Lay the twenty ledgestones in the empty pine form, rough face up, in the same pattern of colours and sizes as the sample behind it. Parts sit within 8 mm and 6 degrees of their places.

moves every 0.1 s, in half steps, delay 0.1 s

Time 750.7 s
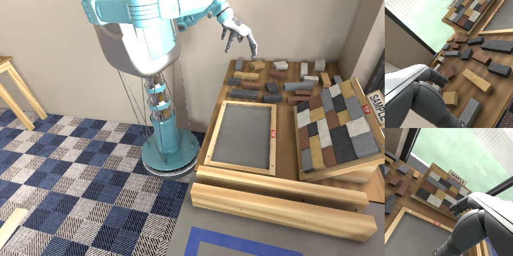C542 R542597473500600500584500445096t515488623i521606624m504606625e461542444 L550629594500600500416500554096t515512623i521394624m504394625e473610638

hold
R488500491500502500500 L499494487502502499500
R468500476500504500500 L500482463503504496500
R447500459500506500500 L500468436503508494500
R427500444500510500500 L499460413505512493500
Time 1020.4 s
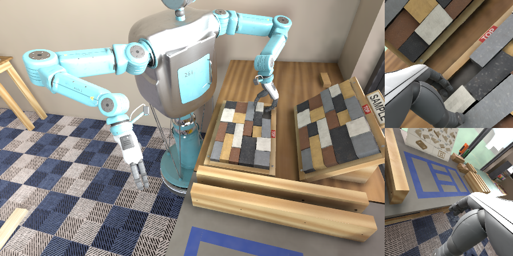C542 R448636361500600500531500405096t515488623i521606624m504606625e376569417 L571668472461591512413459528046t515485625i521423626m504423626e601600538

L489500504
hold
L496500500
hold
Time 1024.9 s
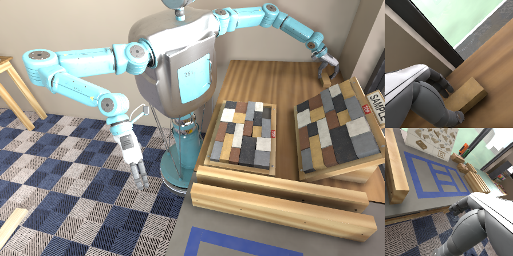C542 R448636361500600500531500405096t515488623i521606624m504606625e376569416 L675672532500600500403500525040t515481625i521426626m504427626e594594571

Lt500495500i500507500m500501500
Lt500500499i500504499m500500499
Lt501489498i500507498m500505498
Lt502478494i499514496m500509497
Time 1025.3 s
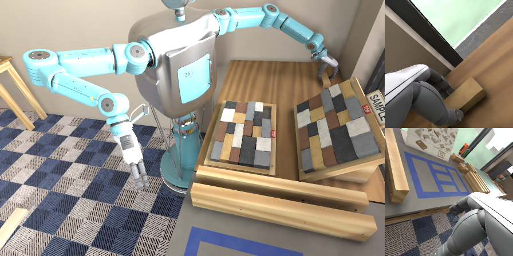C542 R448636361500600500531500405096t515488623i521606624m504606625e376569416 L675673531500600500403500525034t515480625i521431626m504430625e594595571

Lt503470491i499518494m500511497
Li499518494
Lt502471491i500519494
hold
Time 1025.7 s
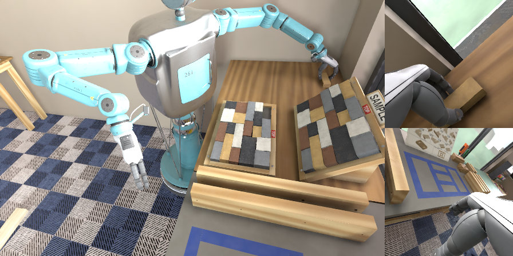C542 R448636361500600500531500405096t515488623i521606624m504606625e376569416 L675673531500600500403500525031t516478624i521432625m504432625e594595571

hold
L500474500
L496448497
L477428488501500502500
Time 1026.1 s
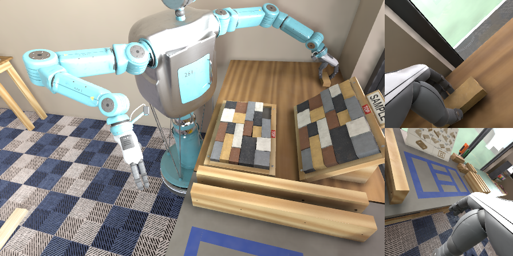C542 R448636361500600500531500405096t515488623i521606624m504606625e376569416 L675670531500600500403500525031t515478624i522432625m504432625e594594571

L451424475500500504500
L426440461500500504500
L408466455501500506500
L400486448502502508500
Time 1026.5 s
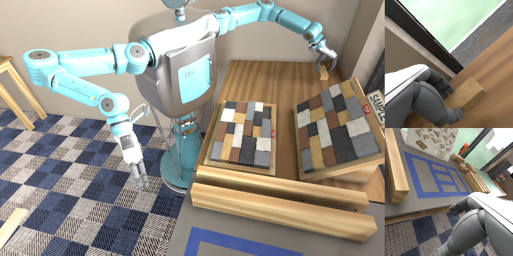C542 R448636361500600500531500405096t515488623i521606624m504606625e376569416 L663657526498600500403498525031t515478624i522432625m504432625e590589579

L401496446502502508500
L400500444502502508500
L400500444502500508500
L401498443501500511500
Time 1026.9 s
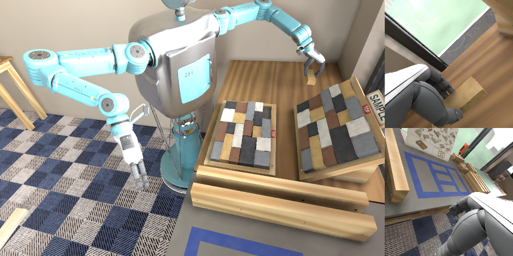C542 R448636361500600500531500405096t515488623i521606624m504606625e376569416 L642656515493600502404493525031t515478624i522432625m504432625e588588583

L402498440501500511500
L404500439503502510500
L404500439503502510500e525500463
L406500438503502510500e528500452
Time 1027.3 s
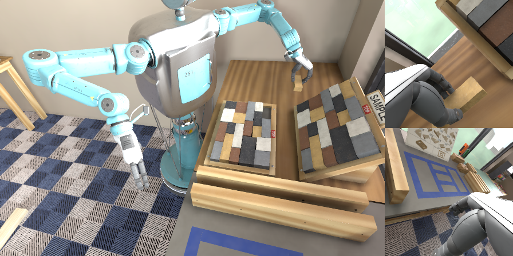C542 R448636361500600500531500405096t515488623i521606624m504606625e376569416 L622656502487599504404487526031t515478624i522432625m504432625e590589579

L408498435503500510500
L409500432502500512500
L412498430502502512500
L415498426502502512500
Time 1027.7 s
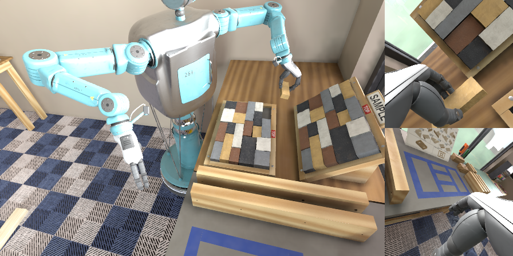C542 R448636361500600500531500405096t515488623i521606624m504606625e376569416 L604656490481598506405480526031t515478624i522432625m504432625e596591567

L418500424502502512500
L426502422503502514500t503471491i498518494m501511496e517510399
L436502423503502514500e509506401
L454500434502500512500e502506418
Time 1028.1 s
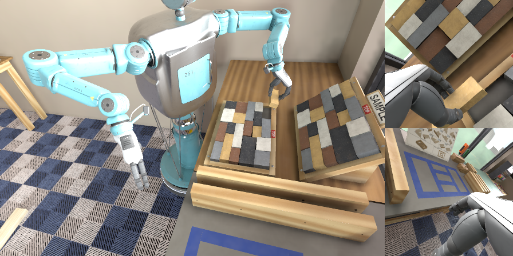C542 R448636361500600500531500405096t515488623i521606624m504606625e376569416 L587656475472596508408471526031t515478624i522432625m504432625e601594547

L470500450501500511500e498504439
L487500473
hold
hold
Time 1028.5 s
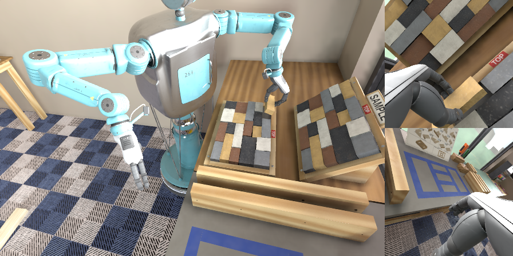C542 R448636361500600500531500405096t515488623i521606624m504606625e376569416 L580657464466593510410464526031t515477624i520432625m504432625e602594534

L500498500
hold
L500506500
L502518499501502502500
L502528499501504502500
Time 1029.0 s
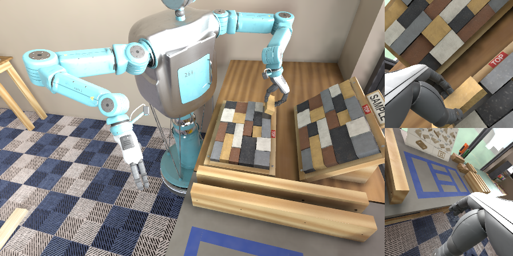C542 R448636361500600500531500405096t515488623i521606624m504606625e376569417 L580657464466593510410464526031t515477624i520432625m504432625e601595534

L501532497
L498530497
L495526496
L495520496
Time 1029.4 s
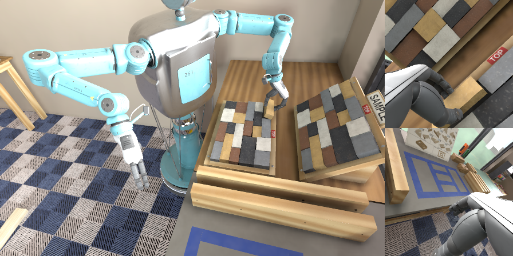C542 R448636361500600500531500405096t515488623i521606624m504606625e376569417 L580663463465593511411464528031t515477624i520432625m504432625e601598533

L496518497
L499514498
L500512500
hold
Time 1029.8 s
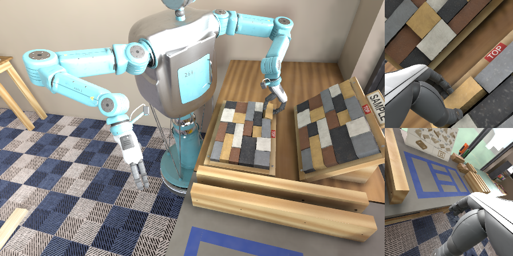C542 R448636361500600500531500405096t515488623i521606624m504606625e376569417 L579668463465593511411464528031t515477624i520432625m504432625e601600532

L501504502
hold
hold
L500502500t502477494i500514496m500508497
Lt500492499i500505499m500503499
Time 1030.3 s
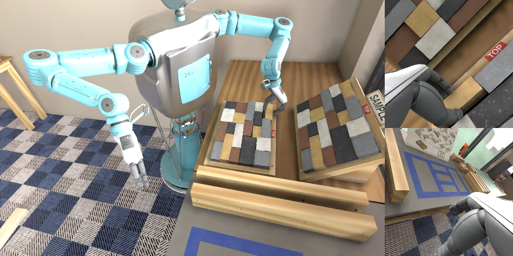C542 R448636361500600500531500405096t515488623i521606624m504606625e376569417 L579669463465593511411464528031t516478624i520432625m504432625e600601532

L500502500t500501500i500499500m500499500
Lt500501500i500498500m500498500
Lt500501499i500497500m500498500
Lt500501500i500497500m500497500
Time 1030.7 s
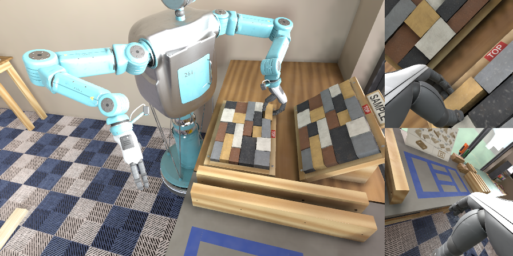C542 R448636361500600500531500405096t515488623i521606624m504606625e376569416 L579669463465593510411464528034t515480625i521432625m504431625e600601532

Lt500504500i500493500m500494500
Lt500506500i500489500m500492500
Lt500507500i500488501m500492501
Li500488501m500493501
Li500490501m500494501
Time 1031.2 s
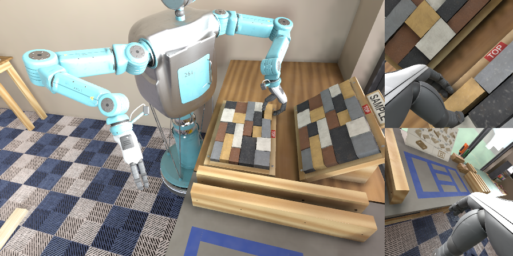C542 R447636361500600500531500405096t515488623i521606624m504606625e376569416 L579669463465593510411464528043t515484624i521426625m504424625e600601532

Lt500499500i501490500
Lt500497500i501490501
Li501490501
Li501490501
hold
Li501489501
hold
L503494501t500505500i501483500m500491500
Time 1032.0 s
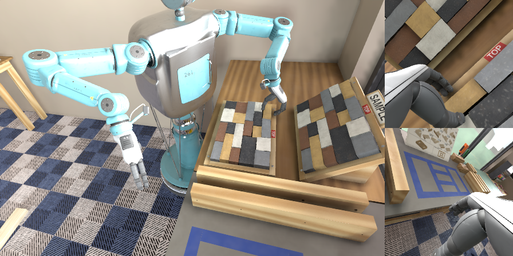C542 R447636361500600500531500405096t515488623i521606624m504606625e376569416 L579668463466593510411464528047t515485624i521423625m504421625e600601532

L503472501t500511500i501475498m500484500
L500452500499504498500t500516500i500471496m500483499
L493438499493514495500t500518500i499485498m500486500
L492436502490522490500t500517499i499495500m500487500e505464518
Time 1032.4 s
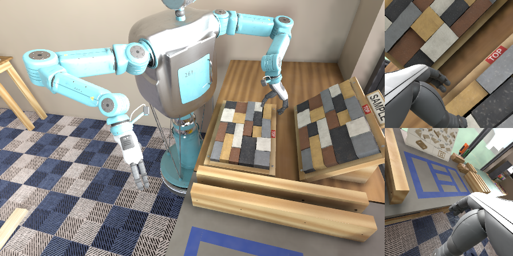C542 R448636361500600500531500405096t515488623i521606624m504606625e376569416 L579663463466594510411465529077t515495625i522399624m504406625e601598533

L492434502489528488500t500511498
L489428501489530488500i500502501
L490420503489530488500m500499500
L490412503488530486500
